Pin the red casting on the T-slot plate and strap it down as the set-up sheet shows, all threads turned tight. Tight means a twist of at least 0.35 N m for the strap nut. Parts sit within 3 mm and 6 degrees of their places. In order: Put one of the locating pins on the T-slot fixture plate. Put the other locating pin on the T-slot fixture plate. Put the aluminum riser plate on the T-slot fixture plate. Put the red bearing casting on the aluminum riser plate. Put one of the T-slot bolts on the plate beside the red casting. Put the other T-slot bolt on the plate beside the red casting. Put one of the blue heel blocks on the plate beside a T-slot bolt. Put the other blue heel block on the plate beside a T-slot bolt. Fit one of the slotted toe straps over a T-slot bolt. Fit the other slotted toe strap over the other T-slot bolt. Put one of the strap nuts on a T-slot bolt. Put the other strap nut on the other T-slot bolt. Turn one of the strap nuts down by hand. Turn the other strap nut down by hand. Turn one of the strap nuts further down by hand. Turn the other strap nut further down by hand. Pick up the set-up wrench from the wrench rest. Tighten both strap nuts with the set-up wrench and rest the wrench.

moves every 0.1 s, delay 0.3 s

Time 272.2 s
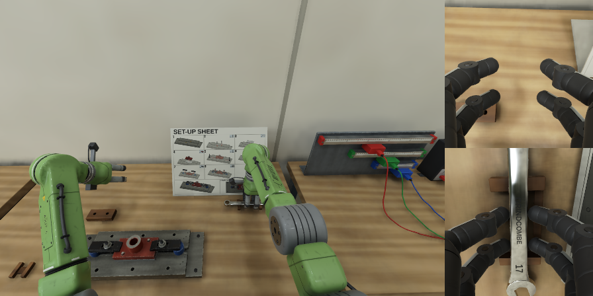C536 R530669387499600500499500600015t518485647i518516647m482517647r482484647e540597311 L405621380499571571600500502040t519528646i518472647m482472647r482528647e435610272

Rt500514494i500480491m500482491r500520491
Rt500519491i500474487m500476488r500526487
R500499499r500525488
Rt500514494i500480490m500480490r500519491
Ri500484492m500486493
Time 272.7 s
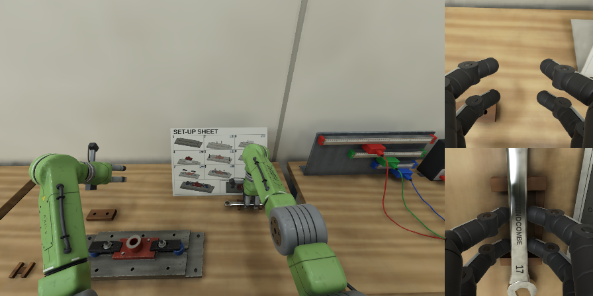C536 R530669387499600500498500600012t518486646i518514647m482514646r482486646e540597311 L405621380499571571600500502040t519528646i518472647m482472647r482528647e435610272

hold
Rt500511495m500484492r500515493
Rt500496502i500504502m500504502r500495503
Ri500505502m500504502r500495503
Rt500495502i500506503m500505502r500493503
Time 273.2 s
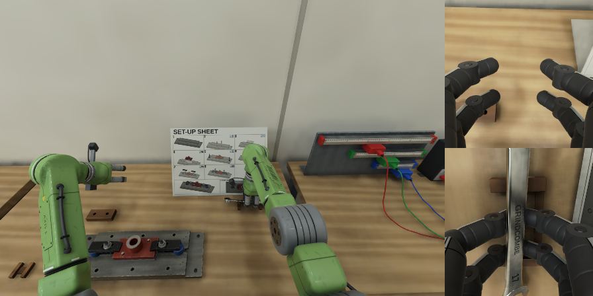C536 R530669387499600500498500600000t518493644i518504643m482506643r482496643e540597311 L405621380499571571600500502040t519528646i518472647m482472647r482528647e435610272

Rt500493501i500509502m500508502r500491502e499503500
Rt500493501i500508501m500507501r500492501
R501499498500500499500i500507500
Ri500504500
Ri500502500r500499500
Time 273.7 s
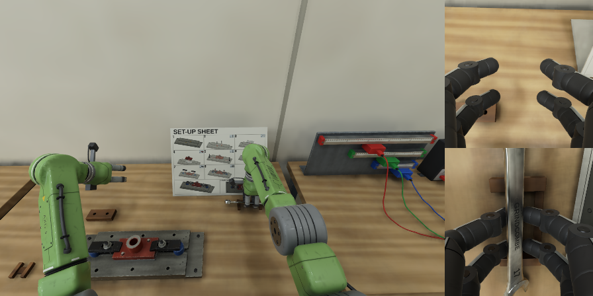C536 R530668387499600500498500600013t518485647i518514646m482514646r482486647e540597310 L405621380499571571600500502040t519528646i518472647m482472647r482528647e435610272

hold
Rt500497499i500503500m500504500r500496499
hold
Rt500498500m500503500r500496499
hold
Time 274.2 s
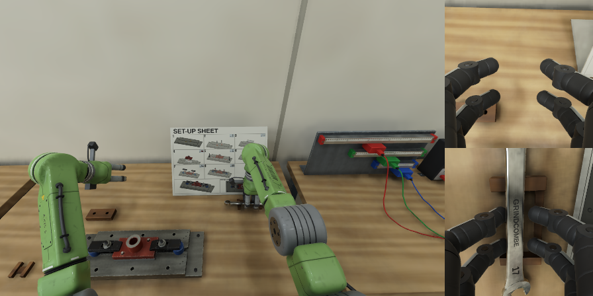C536 R530668387500600500498500600018t518483647i518517646m482517646r482482647e540597311 L405621380499571571600500502040t519528646i518472647m482472647r482528647e435610272

Rt500498501i500504501m500504501r500497500
Rt500498500m500503500r500499500
R501496498
R501491498
R501490499r500501501
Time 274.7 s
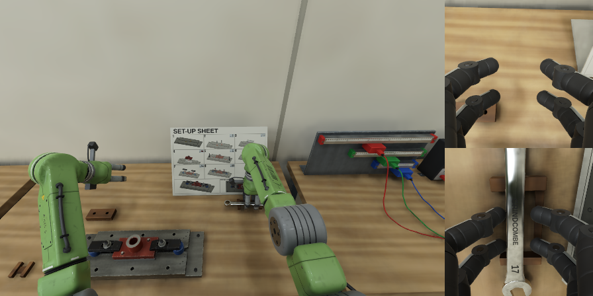C536 R530668387500600500498500600025t518479647i518520646m482520646r482477646e540597311 L405621380499571571600500502040t519528646i518472647m482472647r482528647e435610272

R500494499i500500499
hold
Ri500499500
hold
R501502497500501500500t500501500i500499500m500499500r500503499
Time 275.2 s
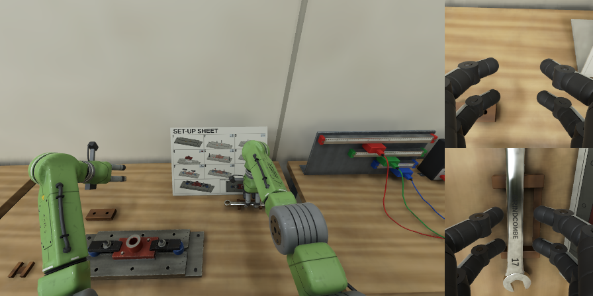C536 R530665387500600500498500600028t518478647i518522646m482522646r482478647e540596311 L405621380499571571600500502040t519528646i518472647m482472647r482528647e435610272

R501507496500502500500t500506498i500493498m500492498r500509497
R501508496t500502500i500498500m500498500r500502500
R500503497501501501500t500504499i500493498m500494498r500506498
Rt500498501i500502501m500502501r500497501
R501499498500500500500
hold
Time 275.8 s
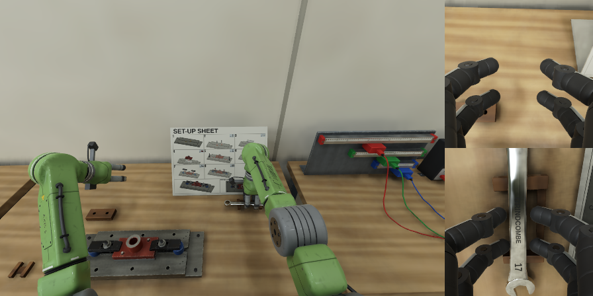C536 R530668386500600500500500600021t518482646i518518646m482518646r482482646e540598310 L405621380499571571600500502040t519528646i518472647m482472647r482528647e435610272

hold
R501498499
Rt500502500i500497500m500498500r500502500
R501498499t500505500i500495500m500496500r500504500
hold
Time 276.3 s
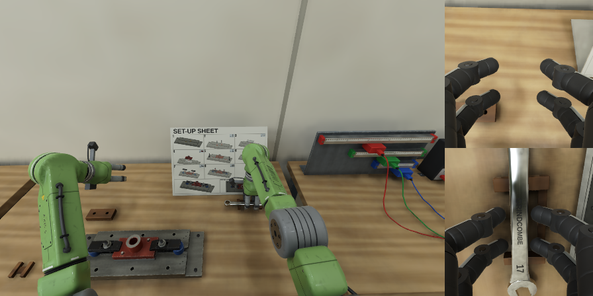C536 R530668386500600500500500600024t518480646i518520647m482520646r482480646e540597310 L405621380499571571600500502040t519528646i518472647m482472647r482528647e435610272

Rt500505500i500495500m500496500r500504500
Rt500505500i500495500m500496500r500504500
Rt500499500i500499500m500495500r500499500
Rt500504498i500494497m500495498r500505498
Rt500510495i500484493m500486494r500515494
Rt500517492i500477489m500479489r500524489
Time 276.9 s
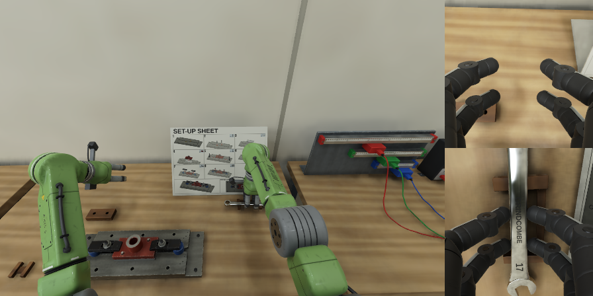C536 R530667386500600500500500600015t518484647i518516647m482515647r482483647e540597310 L405621380499571571600500502040t519528646i518472647m482472647r482528647e435610272

Rt500518492i500476489m500478489r500525488
hold
hold
Rr500523489
hold
R500498498
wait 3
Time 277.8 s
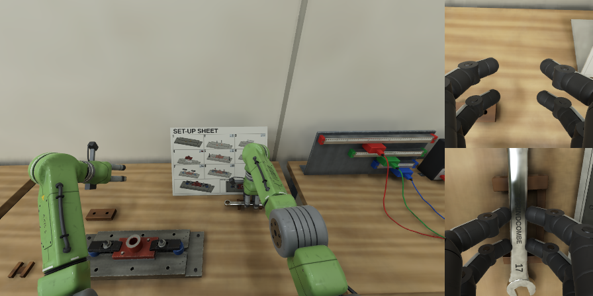C536 R530668386500600500501500600011t518486646i518514646m482514646r482485646e540597310 L405621380499571571600500502040t519528646i518472647m482472647r482528647e435610272

R501485498t500523488i500467481m500469482r500533482 L486492490500498501500e495501501
R500472498500498500500t500525487i500465479m500467480r500535480 L471484480500496501500e490499499
R494471495500487500500r500535479 L461479474500495501500e485498499
R486478492500474500500m500466480 L457478472500494501500
R482486491500465500500 L455478472500494501500
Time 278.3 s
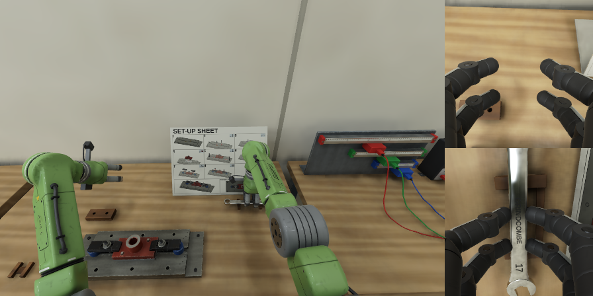C536 R530662386500600500499500600011t518486646i518513646m482513646r482486646e540595309 L399618376496571571600501504040t519528646i518472647m482472647r482528647e433610271

R481489492500462500500 L455476472500494500500
R481494490500461500500e495500500 L457478472500495499500e479488499
R481493491500460500500 L460478474500495499500e479488499
R481494490500460500500 L468482479500496500500
R480493490500460500500 L477487484500497500500
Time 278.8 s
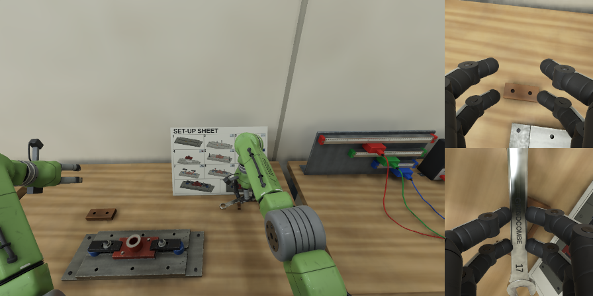C536 R520654383500600500441500581011t518487646i518514646m482513646r482486646e536594306 L374606362489570570599501515040t519528646i518472647m482472647r482528647e423605269

R480494490500460500500 L489493491
R482495491500460500500
R481496491499460500500
R481495491499461500500
R481495491500461500500
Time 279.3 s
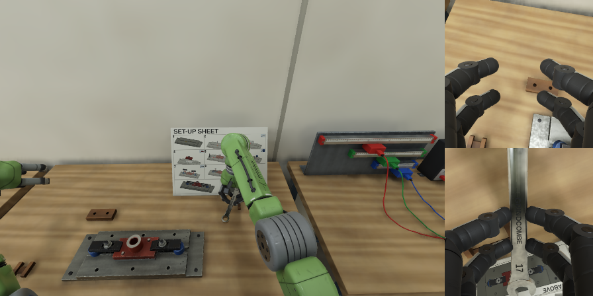C536 R508652378500600500401500511011t518487646i518514646m482513646r482486646e531597304 L364601355487571570598500519040t519528646i518472647m482472647r482528647e418601269

R481496490500460500500
R480496490500460500500 L501499498
R480496491500460501500
R481496491500460501500
R482496490500460500500
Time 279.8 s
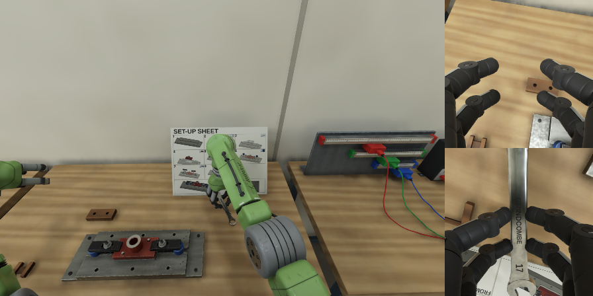C536 R498650374501600500415501447011t518487646i518514646m482513646r482486646e526599302 L364601355487571570598500519040t519528646i518472647m482472647r482528647e418601268

R481496490500461500500
R481496490500461500500
R480495491500460501500
R480496491500460501500
R481495491500460500500
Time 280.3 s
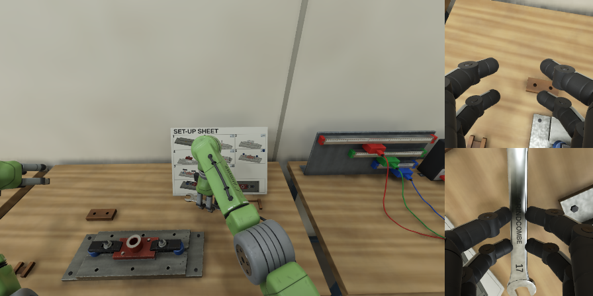C536 R487649369500600500474500403011t518487646i518514646m482513646r482486646e520601301 L364601355487571570598500519040t519528646i518472647m482472647r482528647e418601268

R481495490500460500500
R481494490500460501500
R481495491500461501500
R483500491500464500500
R486505492501470500500
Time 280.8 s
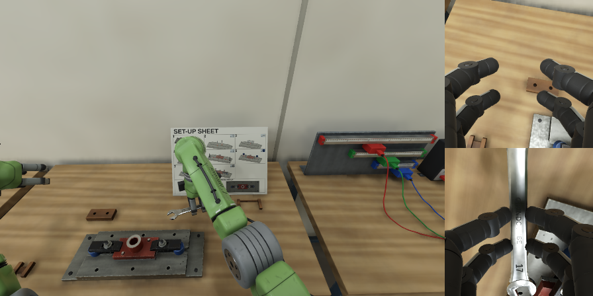C536 R475647365500600500554500416011t518487646i518514646m482513646r482486646e515601300 L364601355487571570598500519040t519528646i518472647m482472647r482528647e418601268

R492513495501481500500
R497517497500492501500
R501511498
R502503499
Re496513505
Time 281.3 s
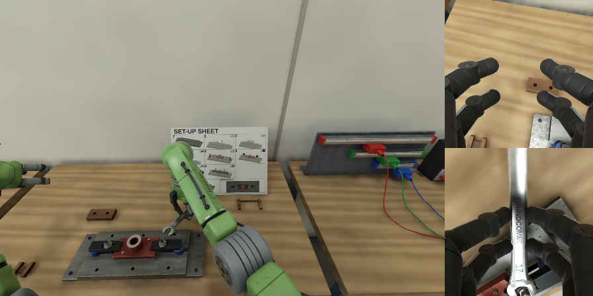C536 R469653362500600500581500442011t518487646i518514646m482513646r482486646e511605299 L364601355487571570598500519040t519528646i518472647m482472647r482528647e418601269

R501498498500500500500
hold
R499499497
R498499496500499500500
R497499495
R497499495
